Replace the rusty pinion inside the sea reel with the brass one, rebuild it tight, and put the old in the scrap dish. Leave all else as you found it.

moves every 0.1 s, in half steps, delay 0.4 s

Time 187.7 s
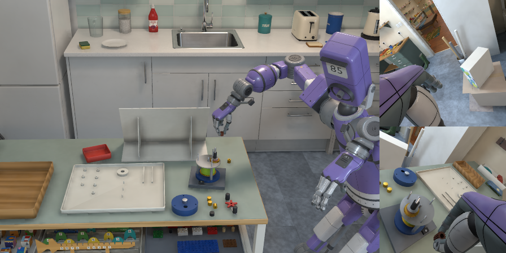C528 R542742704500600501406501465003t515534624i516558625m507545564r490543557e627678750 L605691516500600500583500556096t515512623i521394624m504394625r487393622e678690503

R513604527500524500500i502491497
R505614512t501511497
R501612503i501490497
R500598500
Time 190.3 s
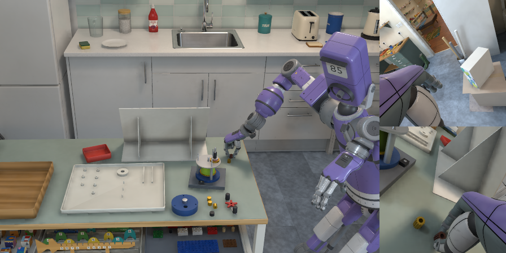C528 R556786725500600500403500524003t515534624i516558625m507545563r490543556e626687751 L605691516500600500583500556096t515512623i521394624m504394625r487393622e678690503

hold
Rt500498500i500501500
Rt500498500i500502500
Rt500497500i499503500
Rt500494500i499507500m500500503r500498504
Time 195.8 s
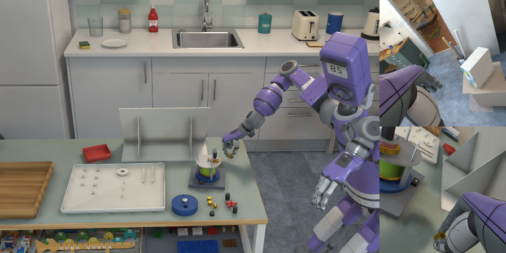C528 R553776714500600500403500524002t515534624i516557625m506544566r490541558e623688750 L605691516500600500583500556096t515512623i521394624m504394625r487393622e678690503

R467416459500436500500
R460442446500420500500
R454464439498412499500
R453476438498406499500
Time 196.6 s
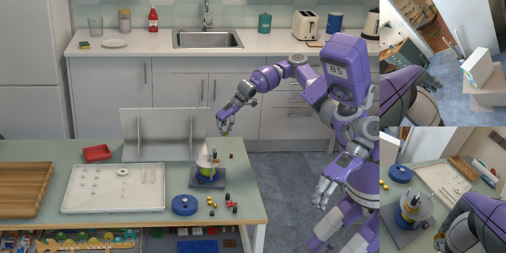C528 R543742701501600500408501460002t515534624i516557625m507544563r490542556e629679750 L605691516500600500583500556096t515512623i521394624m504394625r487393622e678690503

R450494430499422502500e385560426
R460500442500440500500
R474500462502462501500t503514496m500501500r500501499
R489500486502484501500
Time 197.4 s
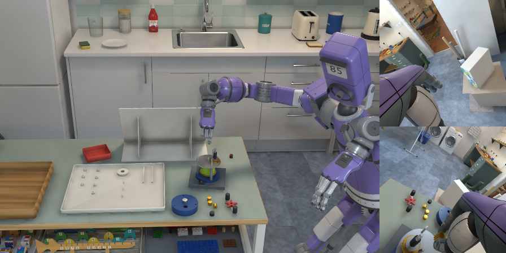C528 R526739677500600500490500401002t515534624i516557625m507545563r490543556e591704732 L605691516500600500583500556096t515512623i521394624m504394625r487393622e678690503

R500538500499500502500
R499560502
R497568501
R498560499
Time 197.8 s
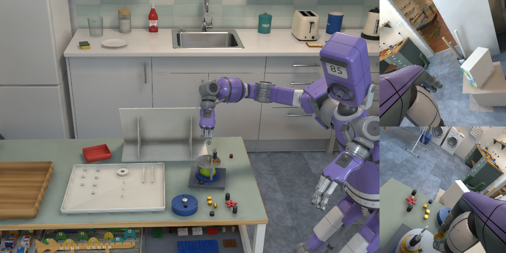C528 R526739678500600500490500401002t516534624i516557625m507545563r490543555e590705731 L605691516500600500583500556096t515512623i521394624m504394625r487393622e678690503

R500544500
R500526500
R500508500
hold
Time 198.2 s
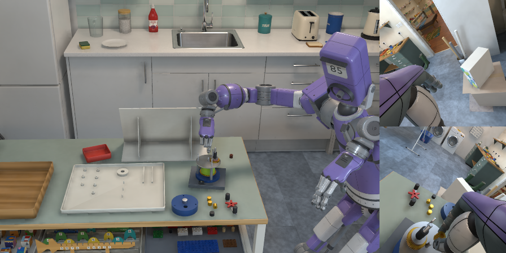C528 R526751678500600499490499401002t516534624i516557625m507545563r490543555e591708732 L605691516500600500583500556096t515512623i521394624m504394625r487393622e678690503

hold
R500502500
R500506500503500499500
R501510498
R501510498
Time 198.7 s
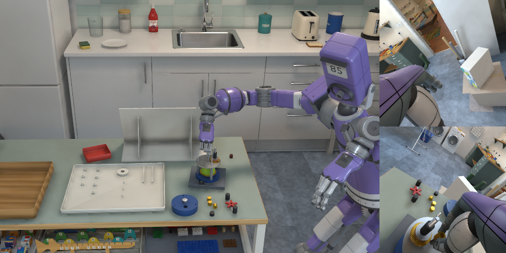C528 R526756678500600499490499401002t516534624i516557625m507545563r490543555e592710731 L605691516500600500583500556096t515512623i521394624m504394625r487393622e678690503

R502512501
R501512503
R499512502
R500510500
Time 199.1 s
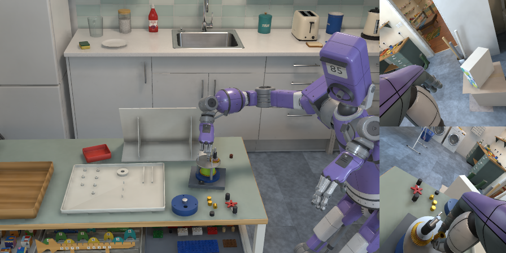C528 R526757678500600501490501401002t516534624i516557625m507545563r490543555e591711731 L605691516500600500583500556096t515512623i521394624m504394625r487393622e678690503

R500512500
R500512500
R500510500
hold
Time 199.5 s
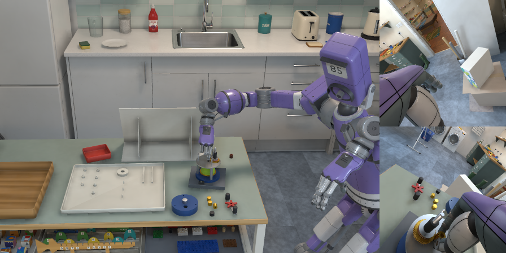C528 R526759678500600501490501401002t516534624i516558625m507545563r490543555e592711731 L605691516500600500583500556096t515512623i521394624m504394625r487393622e678690503

hold
Rt501511497i502490497
Rt500504499i500497499
Rt500499500i500501500
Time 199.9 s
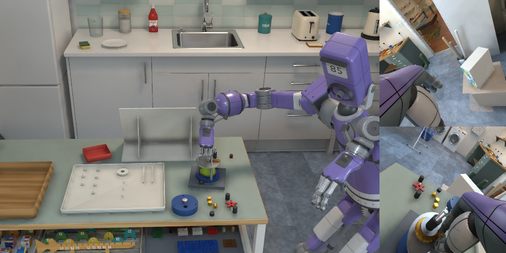C528 R526761678500600501490501401002t516534624i516557625m507545563r490543555e592712731 L605691516500600500583500556096t515512623i521394624m504394625r487393622e678690503

Rt500499500i500501500
Rt500498500i500502500
Rt500498500
Rt500494500i499506500m500499502r500499502
Ri499508500m500501504r500499505
Ri499509499m500500505r500499505
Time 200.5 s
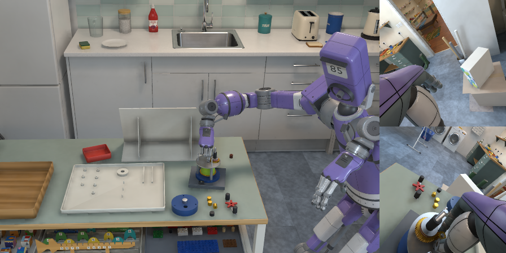C528 R526761678500600501490501401005t516532625i516559626m507545563r490543555e592712731 L605691516500600500583500556096t515512623i521394624m504394625r487393622e678690503

Ri499507499m500497505r500499505
Ri500502500m500498505r500499505
Rt499500500i500498501m500499505r500499504
Rm500501504r500499504
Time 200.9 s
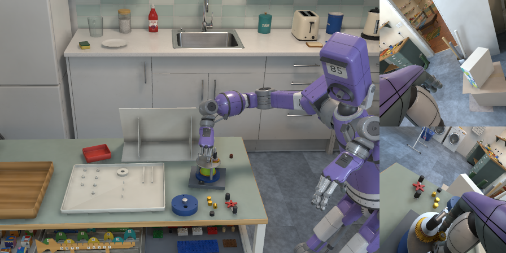C528 R526762678500600501490501401012t516528625i515564626m507545565r490543557e592712731 L605691516500600500583500556096t515512623i521394624m504394625r487393622e678690503

Ri500497500m500500502r500499502
R500498500m499500502
hold
R500492500
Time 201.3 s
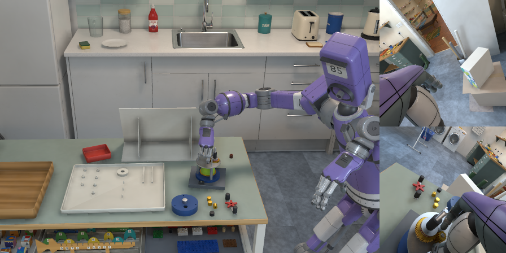C528 R526762678500600501490501401015t515526625i515569625m507543571r490541564e592712731 L605691516500600500583500556096t515512623i521394624m504394625r487393622e678690503

R500474500
R500448500
R500422500e496470504
R500412500e494466504
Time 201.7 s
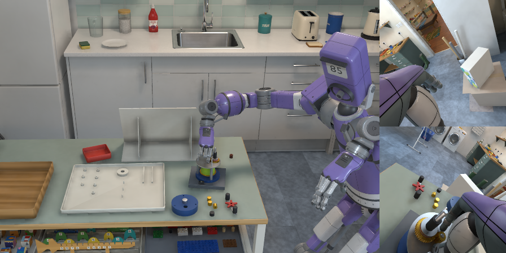C528 R526761678500600501490501401014t515526625i515567626m506543574r490540566e592712731 L605691516500600500583500556096t515512623i521394624m504394625r487393622e678690503

R500420500
R503444499
R500466500
hold
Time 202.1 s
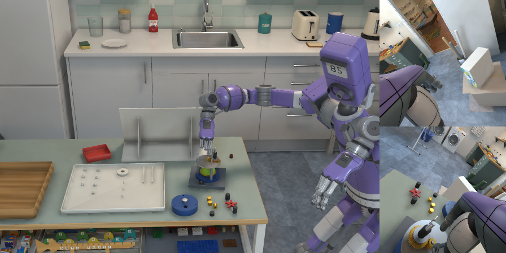C528 R526752678500600501490501401014t515526625i515567626m506543574r490540566e591709731 L605691516500600500583500556096t515512623i521394624m504394625r487393622e678690503

hold
hold
Rt500499500i500502500
Rt500491502i500512502m500501512
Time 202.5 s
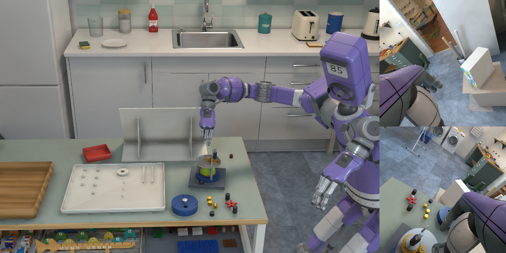C528 R526739678500600501490501401014t515526625i515567626m506543574r490540566e590705731 L605691516500600500583500556096t515512623i521394624m504394625r487393622e678690503

Rt500478502i502524502m499511532
Rt500468499i506532499m498540547
Rt501470496i506526497m500559538
Ri507516497m501547519
Rm502528503
Rm501511499
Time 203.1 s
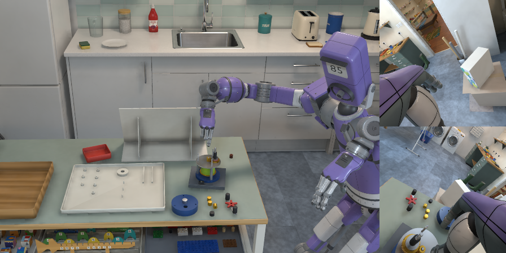C528 R526739678500600501490501401022t515522626i515574627m506543581r490540566e590705731 L605691516500600500583500556096t515512623i521394624m504394625r487393622e678690503

Rt500499500m501506500
hold
Rm500501500
hold
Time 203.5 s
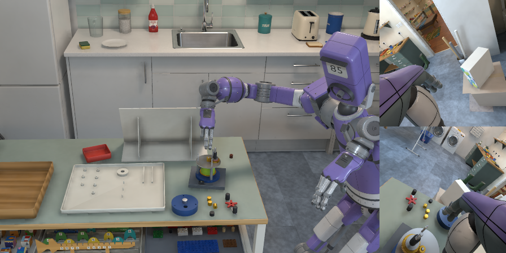C528 R526739678500600501490501401096t515489623i523605625m506600626r490540566e590705731 L605691516500600500583500556096t515512623i521394624m504394625r487393622e678690503

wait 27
R499500497t500502501i500499500m500499500
R490500479498512499500t500511502i500494501m500493500
R480500459498528499500t500517501i500489500m500488500
R468502435500544500500i500491499m500488500
R460504419500552500500t500510499m500488500
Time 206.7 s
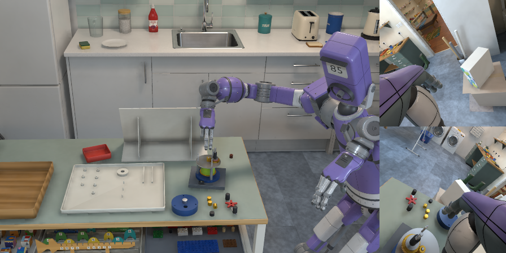C528 R526739678500600501490501401096t515488623i524605624m506606625r490540566e590705731 L605691516500600500583500556096t515512623i521394624m504394625r487393622e678690503

R455510408499556502500t500510500i500493499m500488500
R454516405499556502500t500513500i500489500m500488500
R454518405499556502500t500515500i500486500m500488500
R455518408499556502500i500487500m500488500e456508436
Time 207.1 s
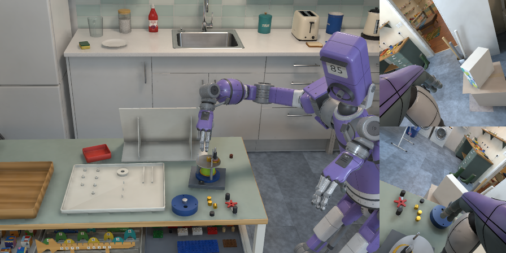C528 R522739670501600500473500404076t515503625i524593626m506595625r490540566e588706729 L605691516500600500583500556096t515512623i521394624m504394625r487393622e678690503

R455522408501558503500t500498500i500496500m500496500e455508426
R455528410501558503500t500502500i500498500m500498500r500500499
R459546417500562500500t500499500i500498500m500498500r500500501
R463560426500566500500t500503500i500496500m500495500
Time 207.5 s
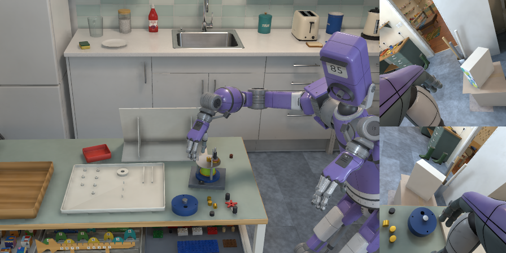C528 R513742651501600500437500422050t515516624i524582625m506581625r490540566e580709719 L605691516500600500583500556096t515512623i521394624m504394625r487393622e678690503

R476576450501560503500t500503500i500496500r500500501
R488588471501548503500t500502500i500500501m500499500
R496576491502526501500t500507499i500498500m500498499r500500498
R499556497502510501500t499500500i500499500m500499500r500500499
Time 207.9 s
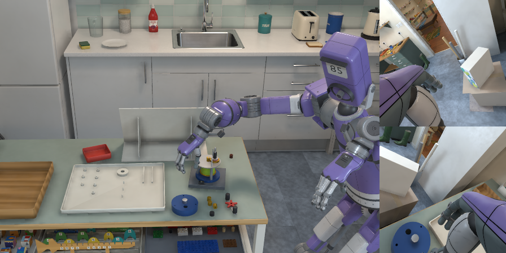C528 R505746635500600500414500449042t515519624i524576625m506576625r490540565e571711702 L605691516500600500583500556096t515512623i521394624m504394625r487393622e678690503

R499528502t500505499i500496499m500497499r500500499
R500510500t500498501i500499500m500501501r500500501
R500502500
hold
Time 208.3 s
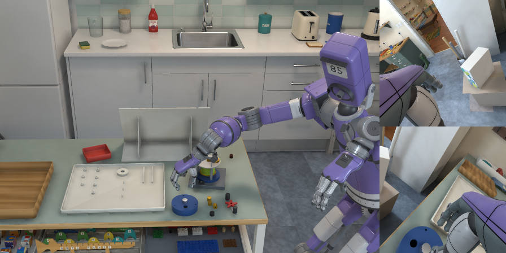C528 R500764625500600500401500486035t515523624i524573626m506571625r490540566e570719689 L605691516500600500583500556096t515512623i521394624m504394625r487393622e678690503

R502504501t500499500
R503516504e501500503
R503532504
R503544504
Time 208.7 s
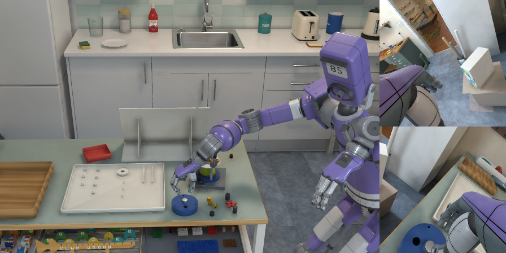C528 R500767625500600500401500487032t515524624i524571625m506571625r490540566e571721689 L605691516500600500583500556096t515512623i521394624m504394625r487393622e678690503

R504550502
R502540501
R502530501
R500514500
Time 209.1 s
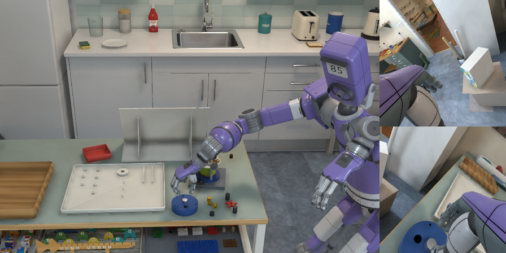C528 R500770626500600500401500487033t515523624i524571625m506571626r490540566e571721689 L605691516500600500583500556096t515512623i521394624m504394625r487393622e678690503

hold
hold
Rt500506500i500495500m500494500
Rt500511500i500489500m500488500
